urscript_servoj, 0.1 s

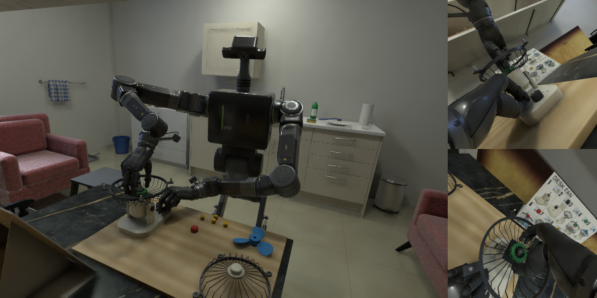R joints 112 52 -123 119 53 -60 85, 484 -220 908, -1 -1 -100, 100 -7 -1, 53, tips 15 12 124, 24 80 126, 6 81 125, -10 41 65, -22 40 59. L joints 53 7 -106 93 -45 -62 104, 413 -185 795, 61 -44 -67, -54 39 -75, 0, tips 15 -47 121, 26 -52 126, 5 -52 126, -10 -42 60, -21 -40 55. Torso joints 274. Base. Camera 1086 239 1267, -92 -27 -28, -30 95 6
servoj([1.9556, 0.8994, -2.1408, 2.0718, 0.9168, -1.0509, 1.4765]) # right
rq_move(114) # right
set_thumb([0.015, 0.012, 0.124]) # right
set_index([0.024, 0.080, 0.126]) # right
set_middle([0.006, 0.081, 0.125]) # right
set_ring([-0.010, 0.041, 0.065]) # right
set_little([-0.022, 0.040, 0.059]) # right
servoj([0.9269, 0.1165, -1.8556, 1.6253, -0.7838, -1.0832, 1.8142]) # left
rq_move(255) # left
set_thumb([0.015, -0.047, 0.121]) # left
set_index([0.026, -0.052, 0.126]) # left
set_middle([0.005, -0.052, 0.126]) # left
set_ring([-0.010, -0.042, 0.060]) # left
set_little([-0.021, -0.040, 0.055]) # left
set_torso([0.274])
set_base([0.000, 0.000, 0.0000])

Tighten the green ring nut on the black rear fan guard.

servoj([1.9698, 0.9895, -2.1717, 2.0173, 1.0617, -0.7538, 0.9650]) # right
rq_move(112) # right
set_thumb([0.014, 0.012, 0.124]) # right
set_ring([-0.010, 0.041, 0.066]) # right
set_little([-0.021, 0.039, 0.060]) # right
servoj([0.9234, 0.1171, -1.8584, 1.6190, -0.7895, -1.0803, 1.8221]) # left
set_thumb([0.015, -0.050, 0.119]) # left
set_index([0.024, -0.047, 0.124]) # left
set_middle([0.004, -0.048, 0.123]) # left
set_ring([-0.010, -0.042, 0.058]) # left
set_little([-0.021, -0.041, 0.054]) # left
set_torso([0.275])
set_base([0.000, 0.000, 0.0001])
